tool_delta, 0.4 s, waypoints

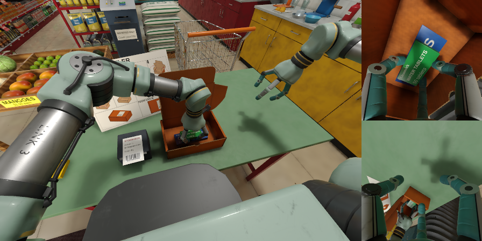R 361 376 466, -33 94 10, 22 18 -96, 85, tips 0 -50 146, 44 25 147, -44 25 147. L 49 508 328, 1 100 -3, 96 -1 -27, 51, tips 0 30 144, 38 -22 147, -24 -11 144. Base. Camera 548, 0 77 64, 100 0 0

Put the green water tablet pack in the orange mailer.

R499500500500499499500t500500500i500500500m500500500 L500500500500500499504t500503500i502499500m498499500 B500500500
